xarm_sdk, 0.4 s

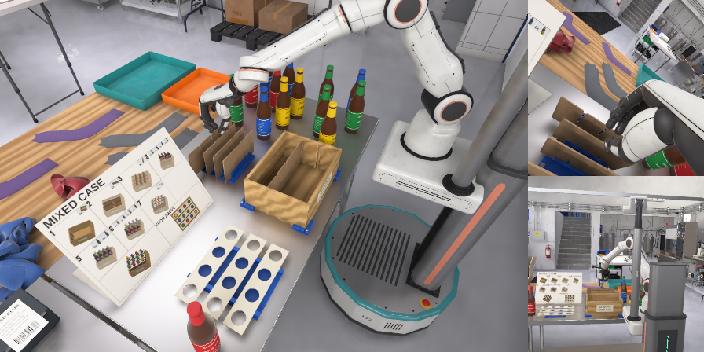R 730 302 157, 6 -1 -100, 100 -1 6, 13, tips 21 49 177, 34 83 178, 9 83 178, -14 57 94, -30 55 85. Base. Camera 137 1034 859, 34 -61 -71, -88 -48 0
arm.set_servo_cartesian([729.6, 301.9, 157.1, 176.8, 0.4, 89.6])
arm.set_gripper_position(80)
arm.move_thumb(21.4, 49.0, 176.6)
arm.move_index(33.9, 83.1, 177.5)
arm.move_middle(8.7, 83.3, 177.5)
arm.move_ring(-13.8, 57.2, 93.7)
arm.move_little(-29.9, 55.1, 84.8)
base.move(0.0, 0.0, 0.0)

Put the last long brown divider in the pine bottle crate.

arm.set_servo_cartesian([760.3, 302.3, 145.6, 175.8, 0.1, 89.5])
arm.set_gripper_position(78)
arm.move_thumb(21.5, 48.9, 176.6)
arm.move_middle(8.6, 83.3, 177.5)
arm.move_ring(-13.8, 57.3, 93.6)
arm.move_little(-29.6, 55.0, 84.9)
base.move(0.0, -0.1, 0.0)
